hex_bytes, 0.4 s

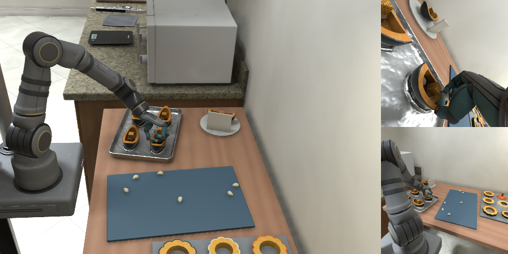R -74 845 1098, 5 93 -35, 98 -12 -18, 3, tips 14 26 90, 15 48 92, 6 37 59. Base. Camera 1746, 3 58 82, 100 -5 0

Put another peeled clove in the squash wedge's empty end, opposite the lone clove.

8077F980F800800800FB7800800800800800800800800800800800800
